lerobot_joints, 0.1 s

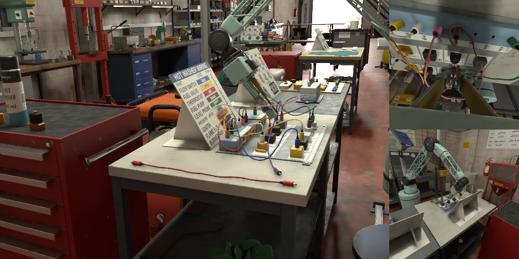R joints 54 42 93 14 80 16, 469 -474 953, -14 59 -79, -97 -23 0, 13. Torso joints 46. Base. Camera 1791 189 1315, -75 -59 -28, -61 79 -3
{"j1.pos": 54.3, "j2.pos": 42.1, "j3.pos": 93.3, "j4.pos": 13.8, "j5.pos": 80.1, "j6.pos": 15.7, "grip.pos": 8, "t1.pos": 45.5, "forward.pos": 0.0, "left.pos": 0.0, "turn_left.pos": 0.0}

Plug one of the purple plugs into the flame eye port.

{"j1.pos": 54.6, "j2.pos": 42.7, "j3.pos": 93.2, "j4.pos": 14.4, "j5.pos": 80.2, "j6.pos": 14.7, "grip.pos": 0, "t1.pos": 45.5, "forward.pos": -0.1, "left.pos": 0.0, "turn_left.pos": 0.0}
